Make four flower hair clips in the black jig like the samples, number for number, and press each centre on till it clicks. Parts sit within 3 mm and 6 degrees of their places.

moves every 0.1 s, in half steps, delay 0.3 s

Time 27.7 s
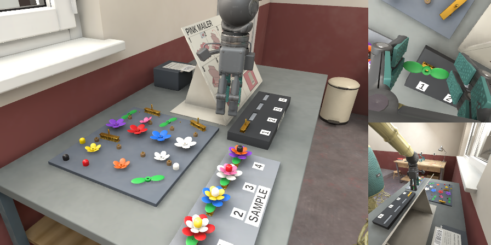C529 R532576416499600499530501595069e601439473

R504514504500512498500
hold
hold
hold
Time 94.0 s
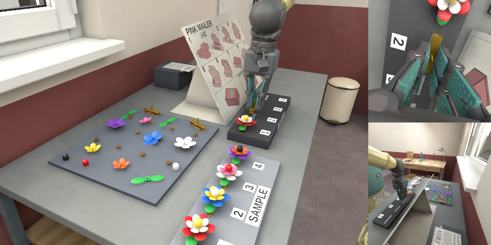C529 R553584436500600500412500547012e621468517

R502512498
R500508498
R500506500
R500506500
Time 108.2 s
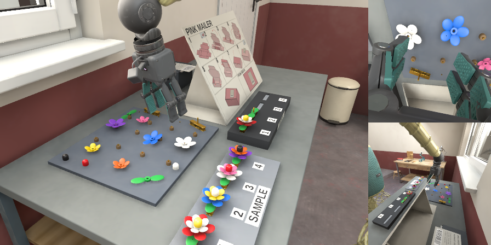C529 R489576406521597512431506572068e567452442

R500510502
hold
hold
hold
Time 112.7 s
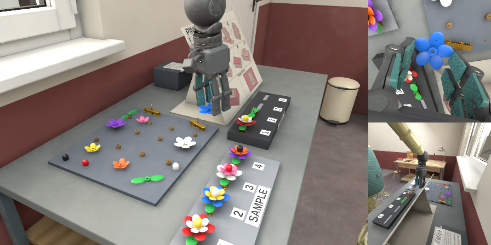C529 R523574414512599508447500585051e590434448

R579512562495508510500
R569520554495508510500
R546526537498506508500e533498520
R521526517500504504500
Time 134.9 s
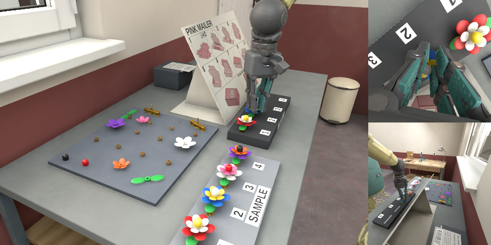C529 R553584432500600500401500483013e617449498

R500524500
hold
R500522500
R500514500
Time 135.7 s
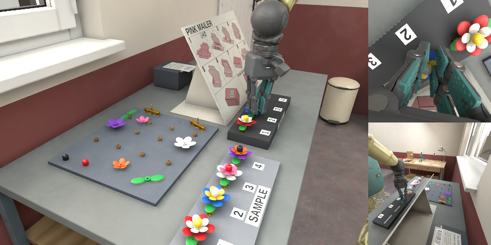C529 R553585431500600501401500483013e616448496

hold
hold
hold
R500500500500500500510
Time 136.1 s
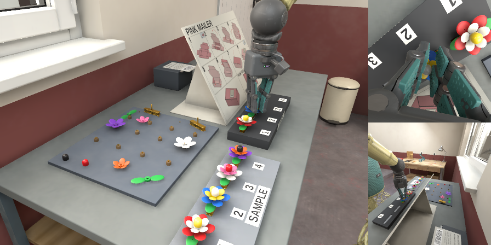C529 R553584431500600500401500483013e617449498

R500502500500500500509
hold
R500500498
R500496498
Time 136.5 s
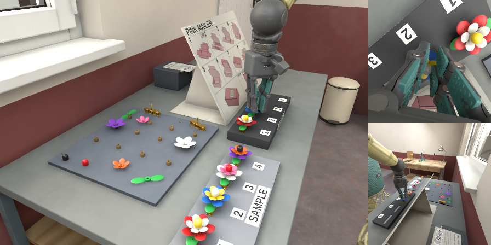C529 R553584431500600500401500483014e617449498

R498484498
R494472498500498500505
R480464493500490500500
R463466488500482500500
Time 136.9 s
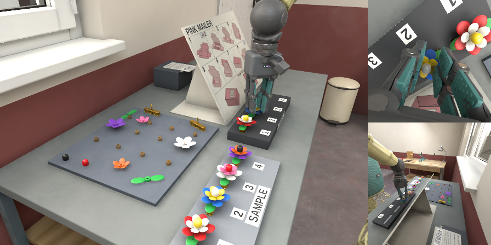C529 R553584431500600500401500483022e617449498

R439474479500472500500
R423484474500466500500e442518491
R413492471500462500500e433524488
R411498473500462502500e429528484
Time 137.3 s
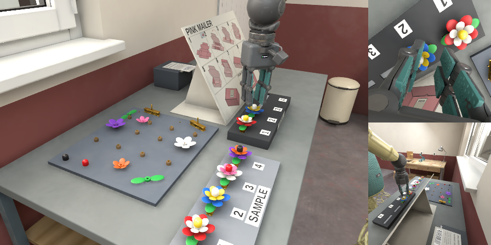C529 R549577430500600500403500476027e618448498

R411500477500462502500
R409500485500462502500
R408500497500462500500
R409502509500462500500
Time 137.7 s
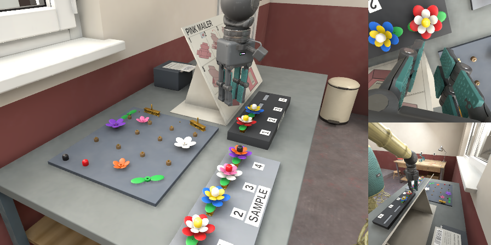C529 R531575424501600500413501451027e604453495

R413500523498462502500e459546510
R416500533498464502500e467548516
R419500548500472502500e473542515
R423502558500482502500
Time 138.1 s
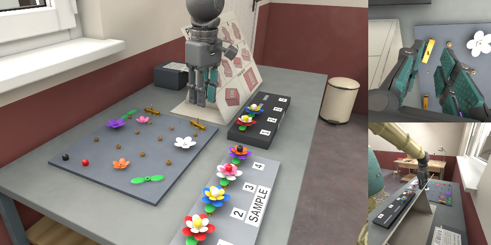C529 R512575423501600501430501428027e591460492

R422506566
R422514570
R430532562
R447546547
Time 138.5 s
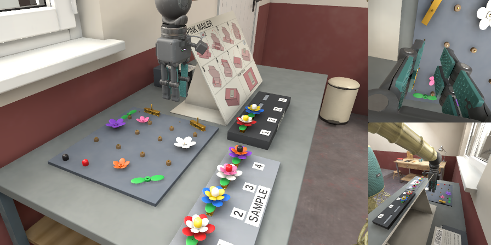C529 R494575432501600500447500415027e585469495

R470546528e478532503
R489538511e488522503
R498522504e496510502
R500506500e500502500
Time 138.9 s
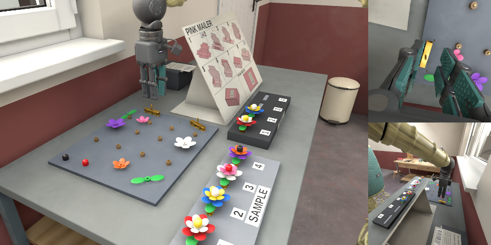C529 R479581445501600499448500415027e578477495

Re502498502
hold
R500500498500500500494
R500508498
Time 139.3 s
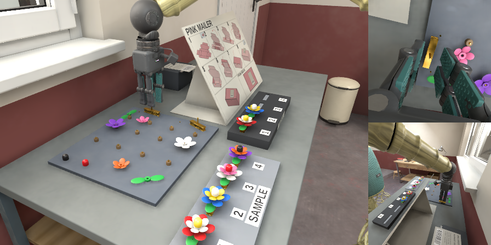C529 R477586447500600500447500415027e577480495

R500514498
R502524500
R502530498
R500530498
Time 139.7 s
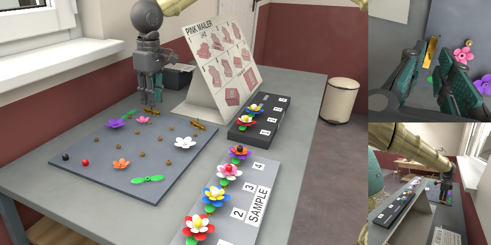C529 R477587446500600500447500415021e576480495

R500522498
R500510500
R500502500
hold
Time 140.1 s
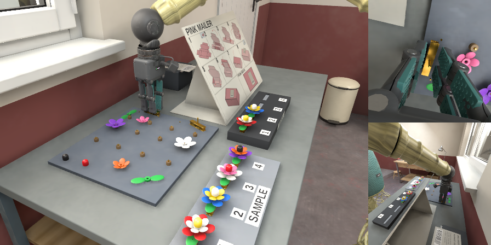C529 R478593446501600500448500415021e575482495

R500500498500500500488
hold
hold
hold
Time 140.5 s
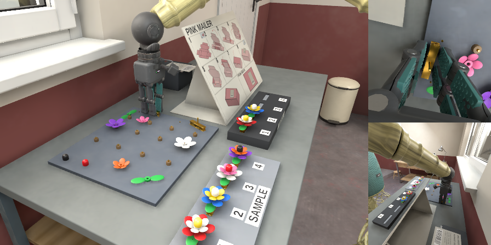C529 R478594446500600500447500415021e574483495

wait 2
R500484500
R500466500
R500442500e518480503
R502428498e522474503
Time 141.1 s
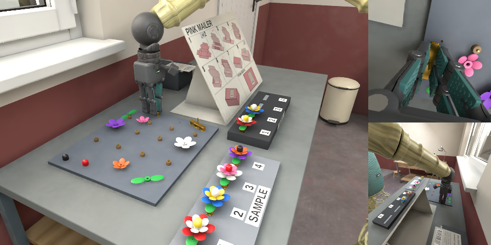C529 R478594446500600500447500415012e574483495

R510430493e524470501
R525444483e526470501
R550462467e532468506
R573474452e538464506
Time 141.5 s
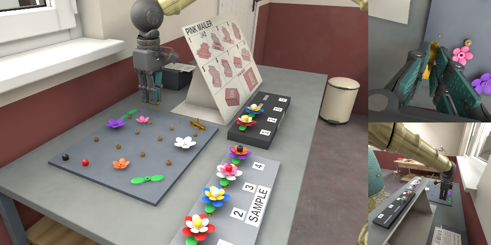C529 R478583446500600499447500415012e578479495

R587486443e538464506
R589494441502502500500e534468504
R583500445500508500500
R575502450500514498500
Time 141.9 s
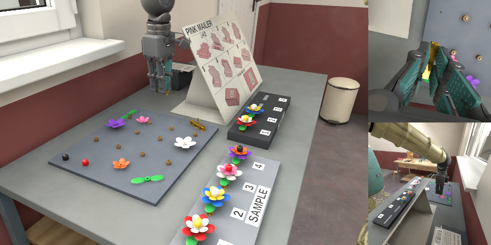C529 R487574440500600500447500415012e584471496

R569500454498524498500
R567500456498532498500
R567500456500536498500e521466483
R568500458500538498500e519466479
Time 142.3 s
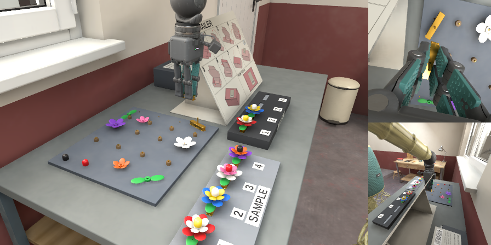C529 R505574429499600500443500418012e591464496

R570500462500538500500e525462481
R572498470500538500500
R573498484500536498500
R570500498498536498500
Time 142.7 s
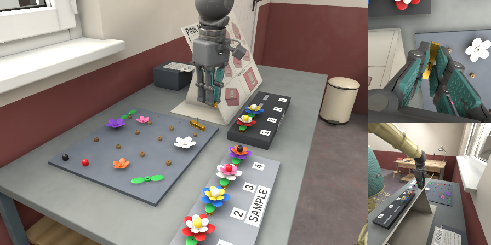C529 R520574420500600500424500435012e596456492

R567500516498538498500
R562500533500538498500
R555500547500536500500e565488526
R549500559500536500500e568496534
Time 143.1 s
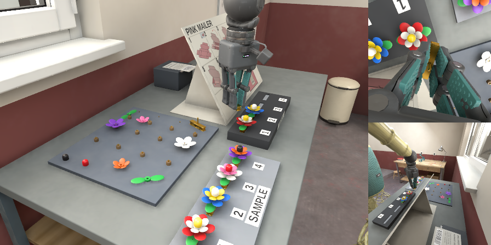C529 R535574416500600500409500459012e604448489

R544500567500538498500e568498534
R540500568500538498500e568498530
R536502568502536498500e567500526
R536506568502536498500e563500522
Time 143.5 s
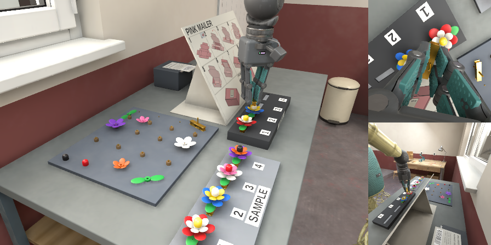C529 R548574426499600499401499485012e618445494

R533514564502536500500e555500517
R529522558502538500500e541498510
R524530543502538498500
R514532529502536498500
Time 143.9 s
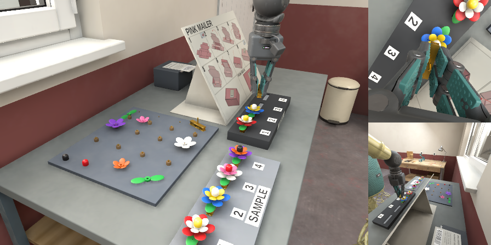C529 R556574441500600499401500513012e632446501

R507530514502528500500
R504522506502520500500
R502510502
hold
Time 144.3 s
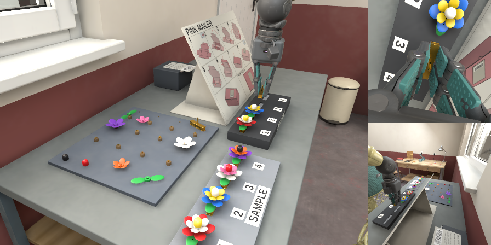C529 R561580450500600499408500540012e637445502

R498500498500500500500
hold
R500500500
R502508502
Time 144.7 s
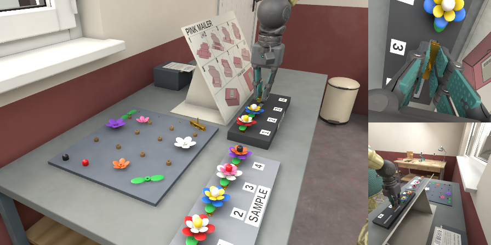C529 R561583451500600500412500548012e635443500

R504518504500498500500
R502522504e486510507
R502522502e486510507
R500518502
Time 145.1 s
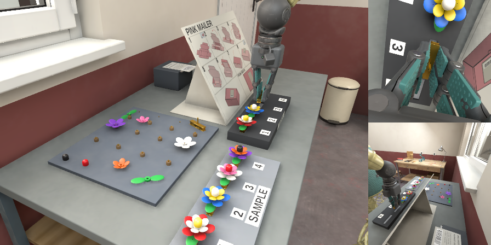C529 R562585452500600500412500548012e635444500

R500512500
R500508500
R502506500
R500504500
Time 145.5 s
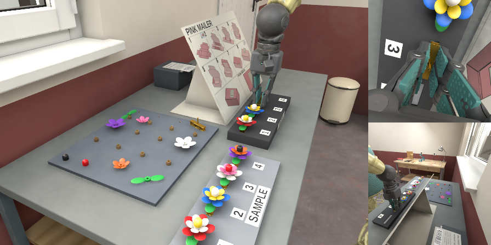C529 R562589452500600500412500548012e631445501

R500504498
hold
hold
hold
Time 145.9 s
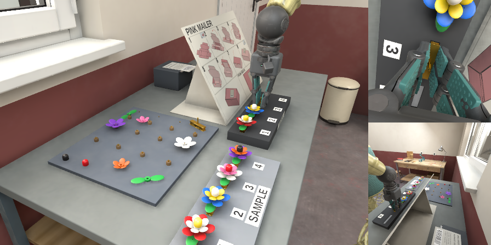C529 R562590453500600500412500548012e630446500

R500500500500500500508
hold
hold
hold
R500490498
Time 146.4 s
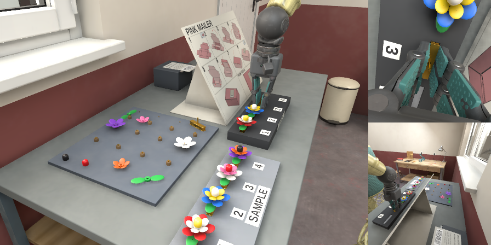C529 R562591452500600500412500548018e630446500

R500476498
R500458498
R498444496e546492505
R489442479500500500513e528488496
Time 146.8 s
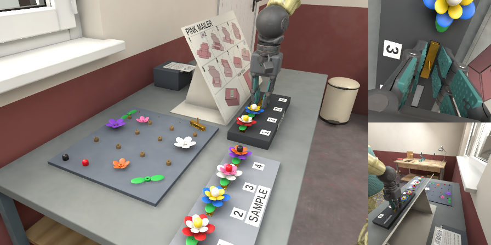C529 R562589452500600500412500548020e630445500

R474452455e491482477
R462468430e450476457
R453484409e423476444
R449494401e409478435
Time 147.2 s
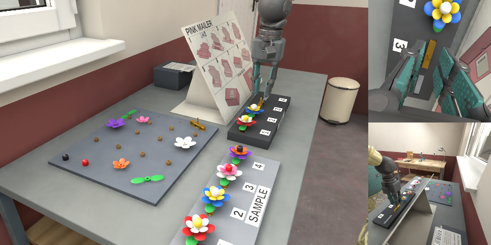C529 R560578450500600500412500548032e638443500

R446498399e408484431
R443500401e410488431
R439500404e414496431
R427500416e415506439
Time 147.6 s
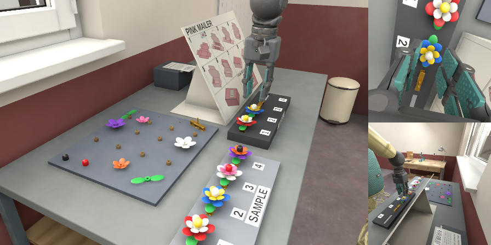C529 R550575430500600501412500548033e624438488

R410500433e419516451
R398502462e426528470
R392502492e436536490
R389500518e444540505
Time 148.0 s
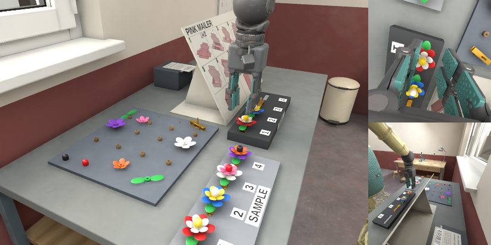C529 R536574411500600501412500547033e605436472

R390500534e451542511
R391500544e455544514
R395502550e459544514
R399500556e461544516
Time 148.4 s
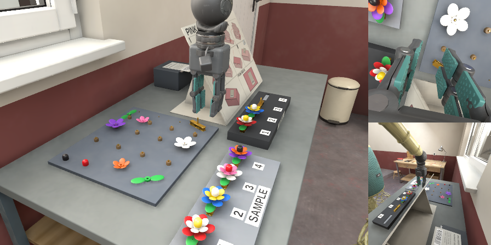C529 R513574410501600500412501548033e590443469

R404502563
R410502571
R415502581
R423502588
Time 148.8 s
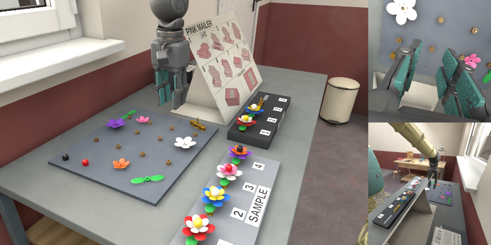C529 R491575420501600499412501547033e581453472

R429508592e478548527
R439522585e476550527
R450540569
R467548546
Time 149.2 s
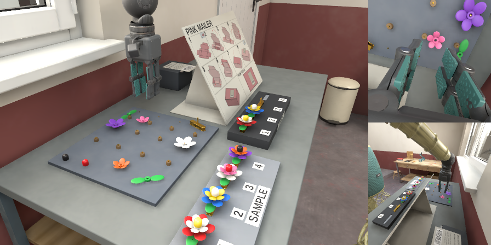C529 R474575437501600499412501548033e575462475

R483546525
R495530510
R500514502
hold
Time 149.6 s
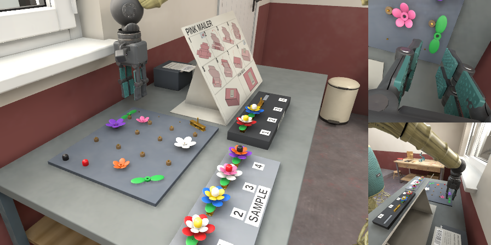C529 R464583450501600499412501547033e569472479

hold
hold
R498506500500500500494
R498516500
R498528500
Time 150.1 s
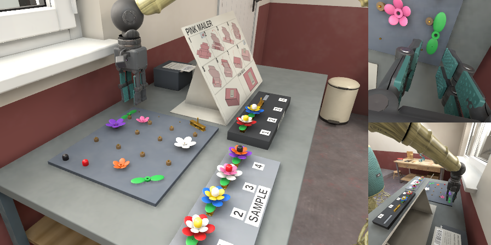C529 R464586450500600500412500548033e568474479

R498532500
R500532500
R502526498
R500518498
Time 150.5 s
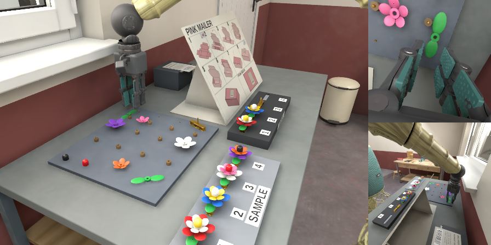C529 R463590450500600500412500547027e566476479

R500510500
R500506500
hold
R500506500500500500490
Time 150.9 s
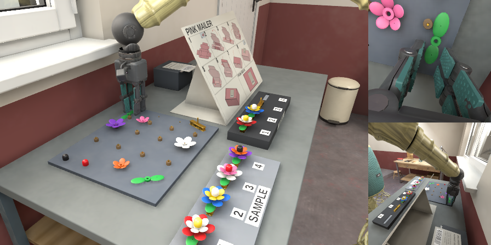C529 R463595450500600500412500548027e565478479

Re502508508
hold
hold
hold
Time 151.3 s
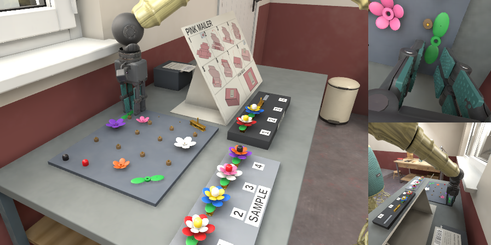C529 R464595450500600500412500548021e564478478

hold
R500490500
R500472500
R500442500
R502422496
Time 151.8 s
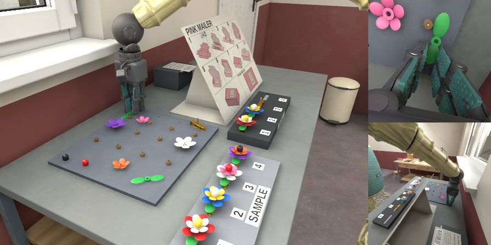C529 R464595450500600500412500547018e565479479

R509426488
R517442477
R535460454e524464495
R552472431
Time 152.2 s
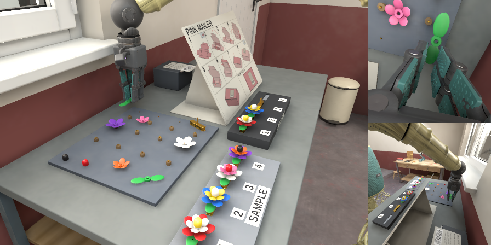C529 R464583450500600500412500548018e568473479

R563484417
R569494414
R577500418
R584500425e529462486
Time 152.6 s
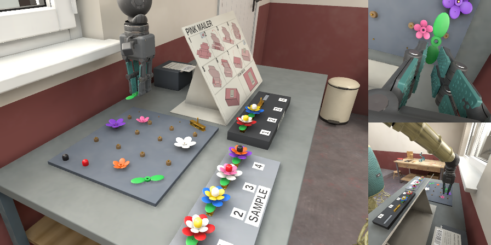C529 R472575439499600500412499548018e573465477

R590498433
R594500439
R597500447
R603500454e540462492
